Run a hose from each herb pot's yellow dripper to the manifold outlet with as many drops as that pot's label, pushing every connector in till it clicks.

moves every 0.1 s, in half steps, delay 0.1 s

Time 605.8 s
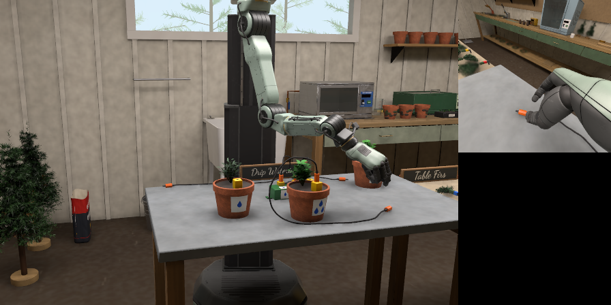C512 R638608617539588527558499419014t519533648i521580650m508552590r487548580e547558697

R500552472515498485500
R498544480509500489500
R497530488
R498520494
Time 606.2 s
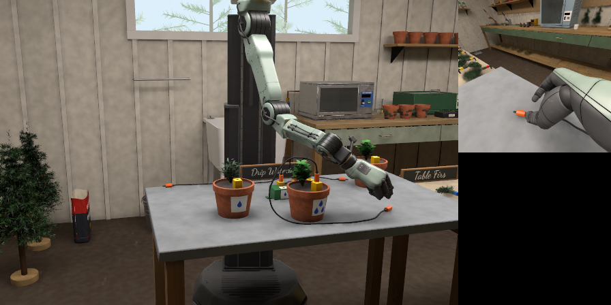C512 R638618611548580537559502420014t519533648i521580650m508552590r487548580e550554686

R500508498500500500500
R500504500
hold
hold
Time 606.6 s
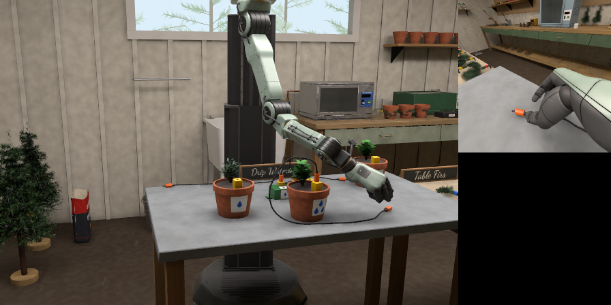C512 R638620611548580537559502420014t519533648i521580650m508552590r487548580e550553684

hold
R508510507502500502500
R517520513
R527532518504502504500
R531542520504502504500
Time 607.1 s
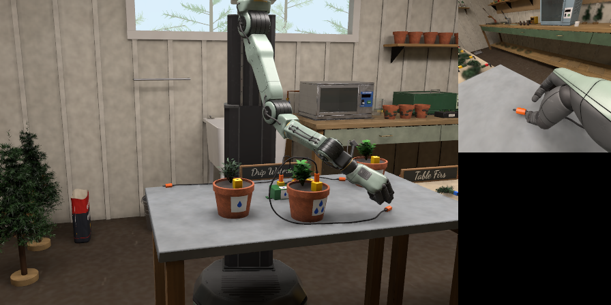C512 R640622612547580538559503420014t519533648i521580650m508552590r487548580e551553684

R527542518502502502500
R517536513
R510524507
R504514504
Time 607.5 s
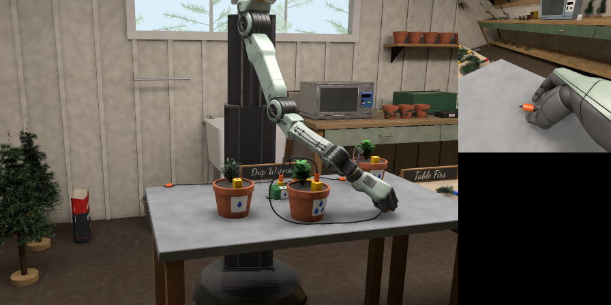C512 R646631616546580539558506419014t519533648i521580650m508552590r487548580e556550682

R500508502
hold
R500506504i499501500
R500506504502500502500
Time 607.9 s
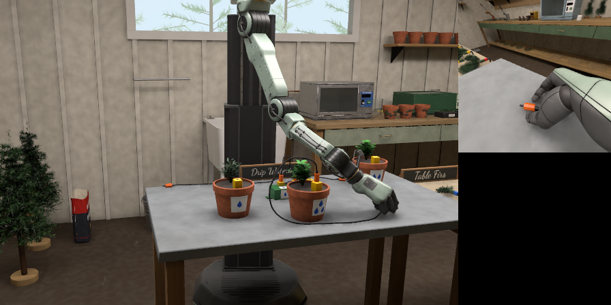C512 R646632616547580538558505419014t519533648i521579650m508552590r487548580e557550681

hold
hold
R498504506i499500500
R498502506t500504500i500497500
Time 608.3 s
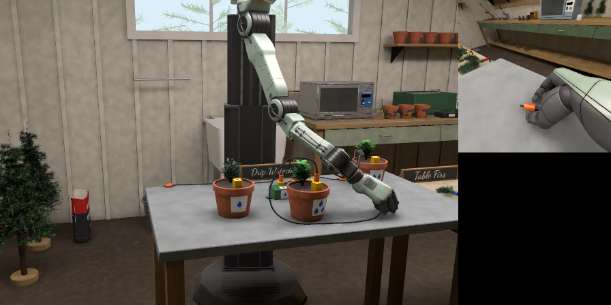C512 R646632616546580538558505419014t519533648i521580650m508552590r487548580e557550681

hold
Ri500496500
R500502504t500503500i500496500
Rt500503500i500496500
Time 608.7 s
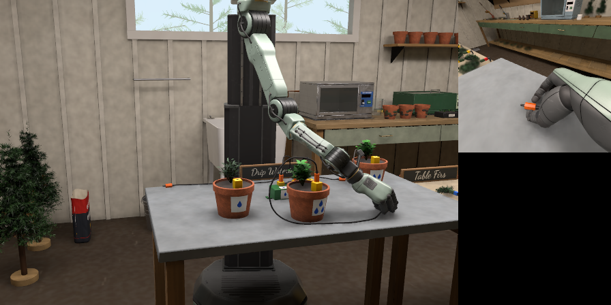C512 R646632617546580538558506419009t519536648i521577650m508552590r487548580e556550682

Rt500503500i500496500
Rt500503500i500496500
Rt500503500i500495500
Rt500499500i500499500
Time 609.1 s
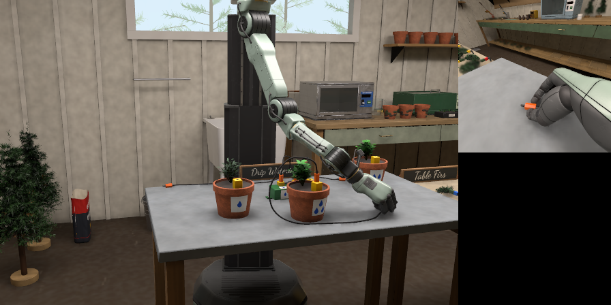C512 R646632617546580539558506419004t519539648i521574651m508552590r487548580e556550682

R498502502498500498500t501507498i502491497m500500498r500500498
R498502502494500496500t502516495i503483494m500499496r500500496
Rt503522492i504478491
Rt502522492m500500496r500500496
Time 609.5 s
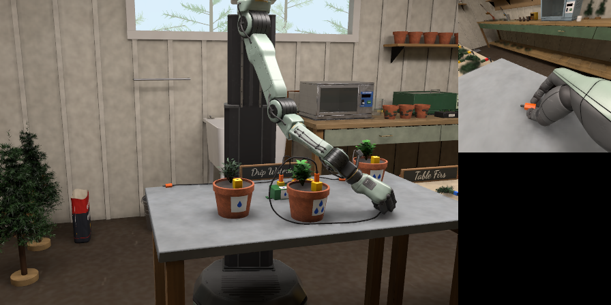C512 R646632617547580537558503419002t520540648i522571650m508552588r487548578e556551683

Rt502519494i503482493m500500496r500500497
Rt501511497i501488497m500500496r500500497
Rt501509498i501491498m500500496r500501497
Ri501491497m500500496r500501497
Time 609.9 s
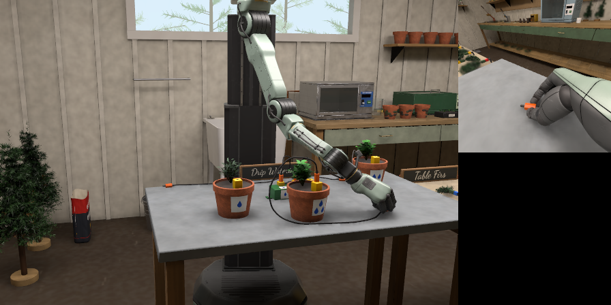C512 R646632617547580537558503419001t520541648i522571650m508552583r487548574e555551684

Rt501512497i501488496m500500496r500501497
Rt501510497i501491497m500500496r500501497
R500500500m500501497r500501497
R500496500t501512496i502489496r500501498
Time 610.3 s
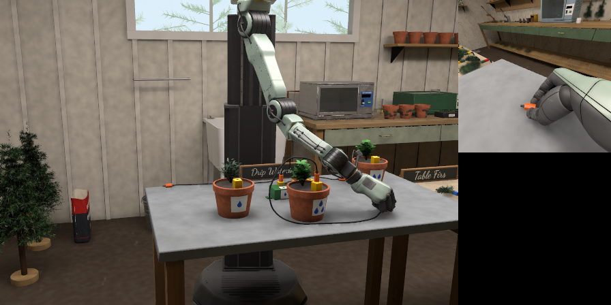C512 R646632617548580537558503419002t520540649i521571650m508552578r487550570e555551683

R500492500t501510497i501491497m500502499r500502499
R500484500
R500480502
R499476508
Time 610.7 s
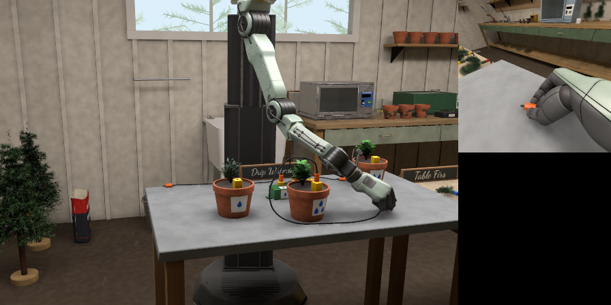C512 R646630617548580537558503419003t520541648i521571650m508554576r487552568e555552685

R497470516498498502500
R494462526494498506500
R493454534491498509500t502512496i502488496
R491450539487498511500t502515495i503485495
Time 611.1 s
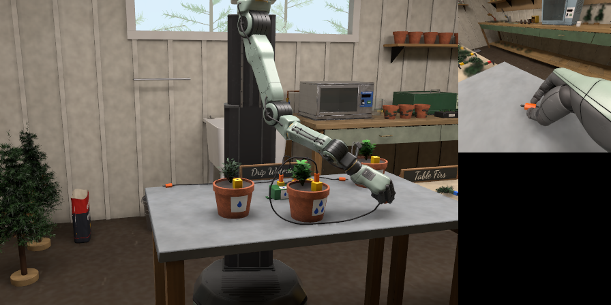C512 R645624620546582535559502419003t520541648i521571650m508554576r487552568e551556691

R489450543483496515500t502517494i503483494
R486452547481496519500t502519494i503480493
R482450551478496522500t502521493i503478492
R478450558474496526500t503521493
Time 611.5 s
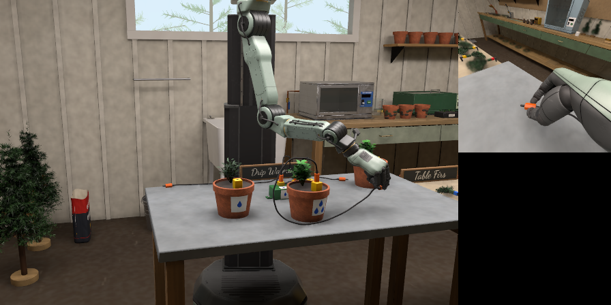C512 R642613629535590525560498420002t520541648i522571650m508554576r487552568e546560703

R473452562474494526500
R469454564474494526500
R467458564474494528500
R465462564474494528500
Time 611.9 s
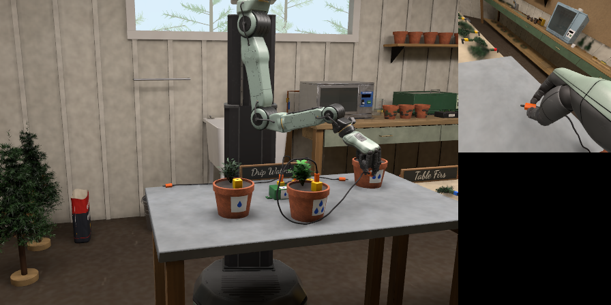C512 R635603641517598506563494422002t520541648i521571650m508554576r487552568e540563715

R463466563474494526500
R461470563474494526500
R459472563474496528500
R455474563474496530500
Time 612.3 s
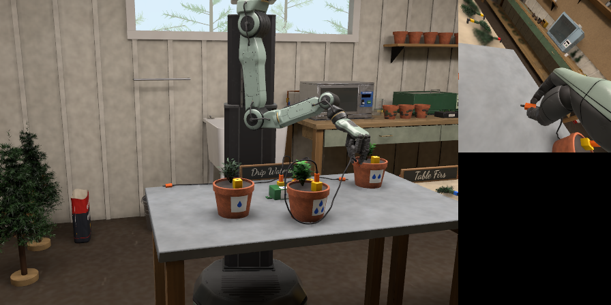C512 R626595654498599485567491426002t520541648i521571650m508554576r487552568e532564723

R453478563474494528500
R451482561474494528500
R449486558474496528500
R446488556474496528500
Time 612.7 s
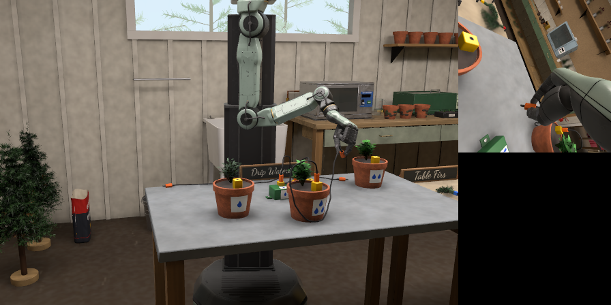C512 R615589667480591465571489430002t520541648i521571650m508554576r487552568e523564727

R440494552474496530500
R436498545474496530500
R436508529474496528500
R437518511474496528500
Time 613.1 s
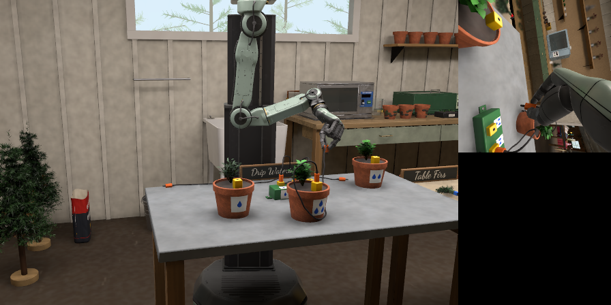C512 R601586677464576447575489434002t520541648i521571650m508554576r487552568e513563725

R446524492478496524500
R459526479485498517500
R476520478491500511500t503519494i503481493r500500499
R489512485t502512496i502488496
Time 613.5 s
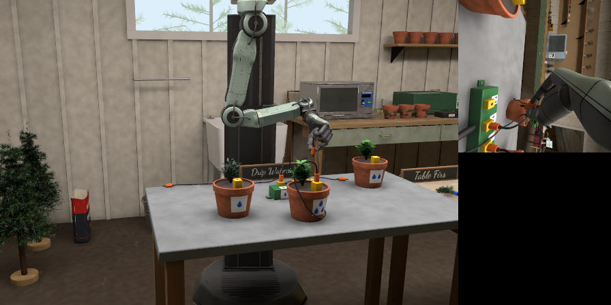C512 R589589676455560434578491438002t520541648i521571650m508554576r487552568e504561723

R496506494t502510497i502490497
R498504498t502509497i502491497
Ri501491497
hold
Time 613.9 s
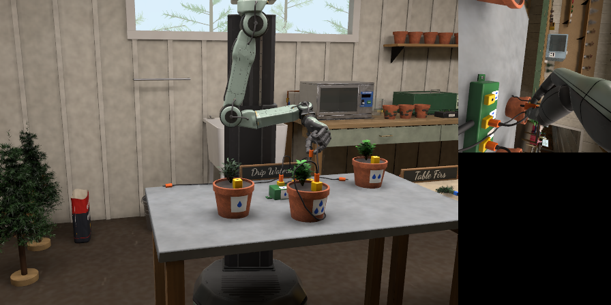C512 R587591673453558433578492438003t520541648i522571650m508554576r487552567e503561724

hold
hold
R500510502
R502522504498500502500
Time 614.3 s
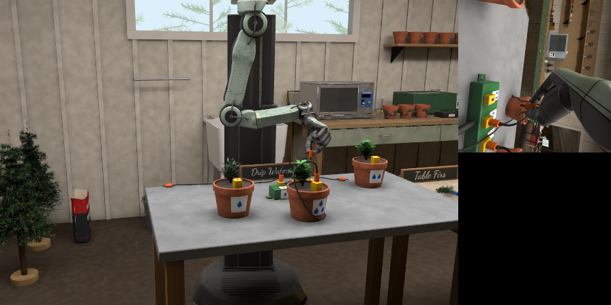C512 R587591673453558433578492438003t520540648i521571650m508554576r487552567e503561724

R502538506
R503550510498498502500
R503556512
R503556510498500502500t502512497i502489496
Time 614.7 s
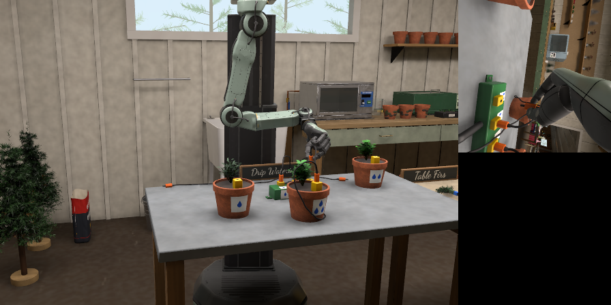C512 R587599675453556432579492439003t520540648i521571650m508554576r487552567e503561723

R501546508t501514496i502486495
R502534504t502517495i503484495
R500522494t501515495i502486495
R497516486t501509497i501491497
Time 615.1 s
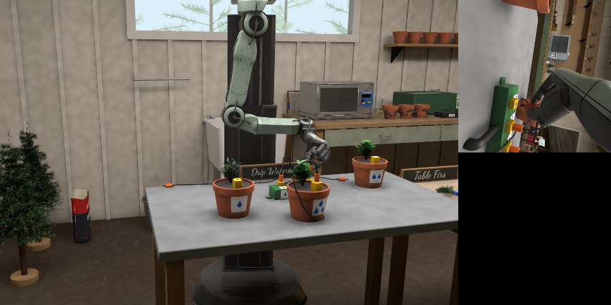C512 R588609676452555431579492439002t520541648i521571650m508554576r487552567e505562723

R495512486
R497508490
R498506494
R500506498
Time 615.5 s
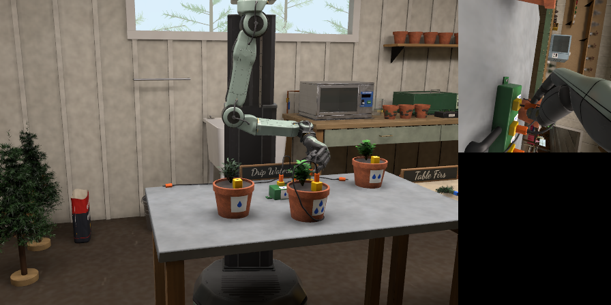C512 R587612674452555432578492439003t520540648i521571650m508554576r487552567e505562724

R502504500
hold
hold
hold
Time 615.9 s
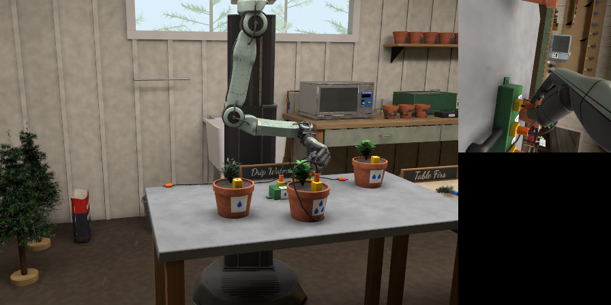C512 R587613674452555432579492439003t520540648i521571650m508554576r487552567e505562724

R498506502
R498512502t502513497i502489497
R498516502t503514496i502486496
R498516500t504517495i503483494
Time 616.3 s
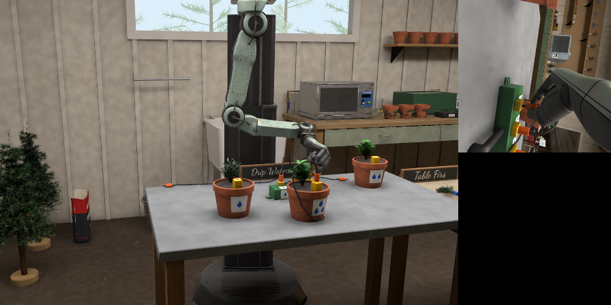C512 R587613674452555431579492439002t518541648i521571650m508554576r487552567e505562724

R496514500t506518494i504479492
Rt507521492i504476490
Rt507524491i504474489
Rt508527489i506472487
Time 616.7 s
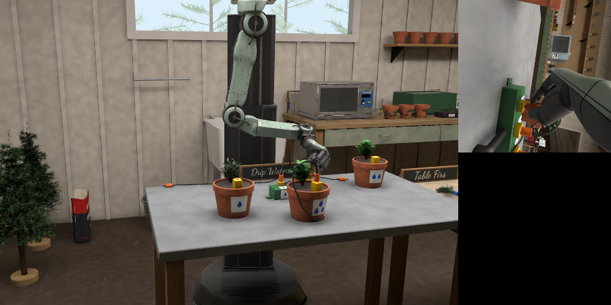C512 R588615674452555431579492439001t517543647i521571650m508554576r487552567e506562724

R496506498
hold
Rt508526490
hold
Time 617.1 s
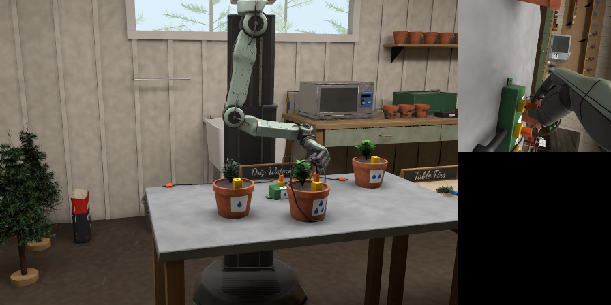C512 R588615674452555431579492439000t517543647i521571650m508554576r487552567e506562724

hold
hold
hold
Rt509525490i505473489
R498502500t504512496i502487495
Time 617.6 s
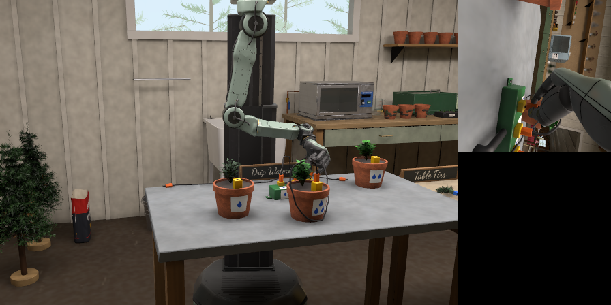C512 R588615674452555431579492439000t517543647i521571650m508554576r487552567e506562724

R498496502502500500500t499500500i499500500
R500486500504500498500t500499500i499500500
R500474498i500501500
R498468496502500496500t500499500
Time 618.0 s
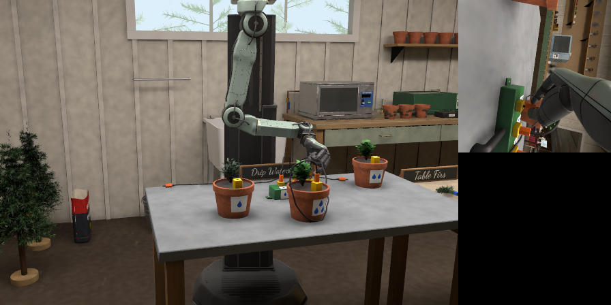C512 R588613674453556432579492439002t517542648i521572650m508554576r487552567e505562724

R494470494504500496500t500498500i500502500
R495482492504500496500t500496500i499503500m500500502r500499502
R495494492t501496501i499503500m500498505r500497507
R496500496502500498500t502496501m500498509r500497508
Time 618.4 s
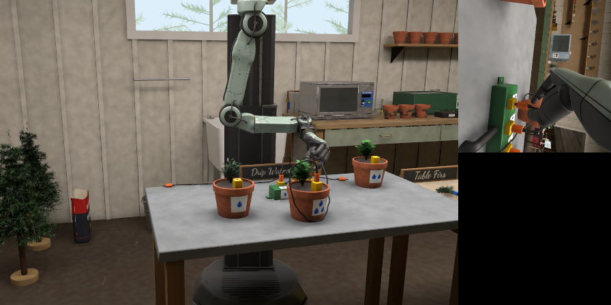C512 R587608673454560434578492438006t517539648i521574650m508554577r487551568e502561724

R500500500i500502500m500499505r500498508
Ri500501500r500499506
Rm500500503r500500504
Rm500500503
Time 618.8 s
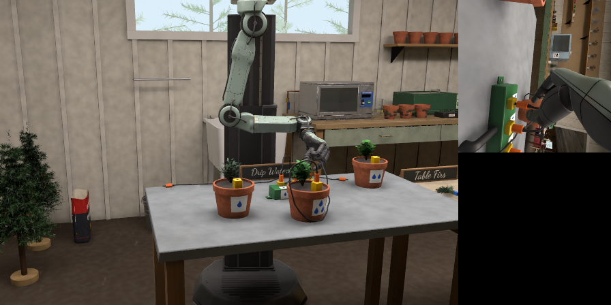C512 R587608673455560434578492439009t519536649i521577650m508553583r487548578e501561725

Rr500500501
Rt500501500i500498500m499500504r500500501
Rt500505500i500495500
R500502500
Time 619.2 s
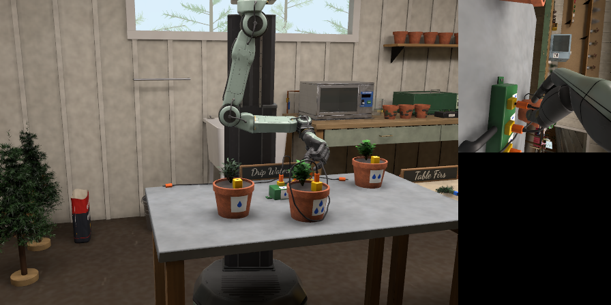C512 R587608673455560434578492439008t519537649i521576650m508552588r487548579e502561725

Rt500504500i500495500
Rt500504500i501495500
Rt500504500i501495500
Rt500504500i501494500
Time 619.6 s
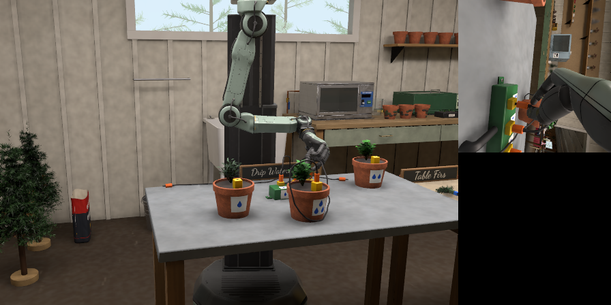C512 R587608673455560434578492439000t519542649i522569650m508552589r487549580e502561725

Rt500504500i500494500
Rt500504500i500499500
Rt500506500i500500499
Rt500506498i501492498
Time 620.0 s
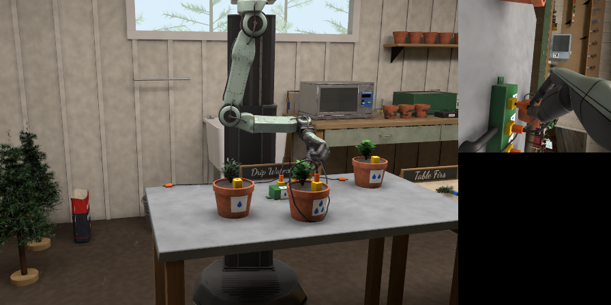C512 R587608673455560434578492439000t519544649i522567651m507552589r487549580e502561725

Rt501511496i502485496m500500497r500500497
Rt502516494i504478493m501500496r500500496
Rt502518494
Rt501513496i502486495m500500496r500500497
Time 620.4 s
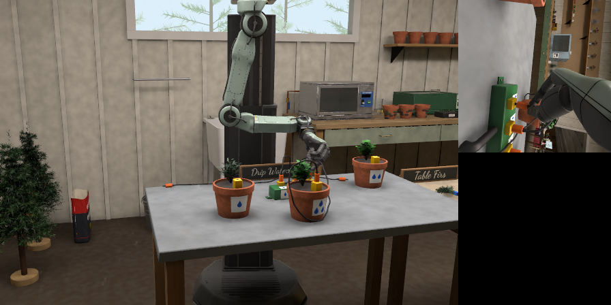C512 R587608673455560434578492439000t519545649i523565651m508552586r487549577e502561725

Rt500508497i500491497m500500496r500500497
Ri501490497r500501497
R498508502
R498514502r500501500
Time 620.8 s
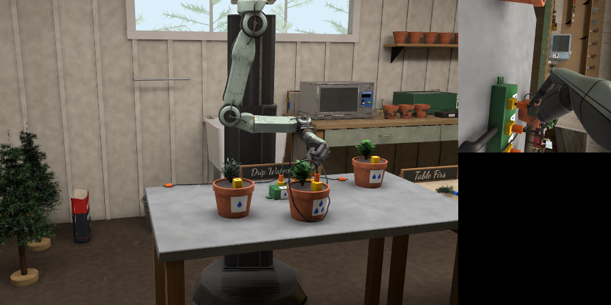C512 R587608673455560434578492439000t519544649i522564651m508552582r487549573e502561725

R496520504
R494526506m500500501r500500501
R494532506
R490536503
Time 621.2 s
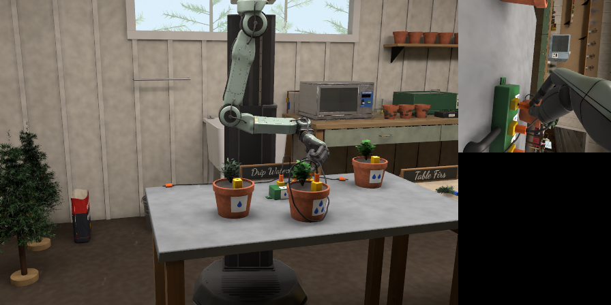C512 R587610674455560433578490439000t517547648i522564651m508552582r487550573e502561724

R488538501
R486534497
hold
R484532495
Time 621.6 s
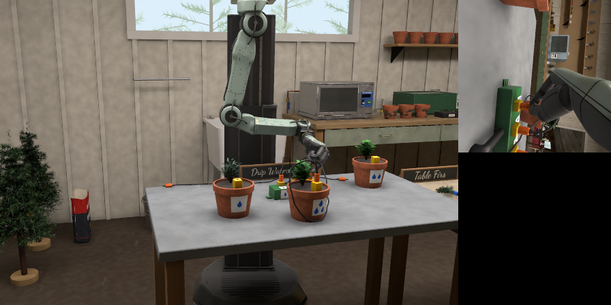C512 R587612675456559433579489439000t518550647i522566651m508552583r487550574e503561724

hold
hold
R487520491506502504500
R489508489
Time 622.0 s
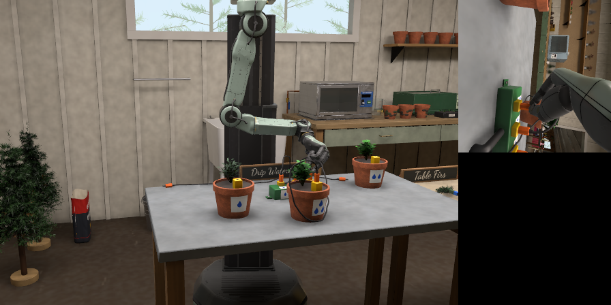C512 R587612675456559433579489439000t518550647i522566651m508552583r487550574e503561723

R491500487
R493496489t501504499m500500501
R493498491t500501500i501496499m500500502r500499502
Rt499495500i499505500m500500505r500499504
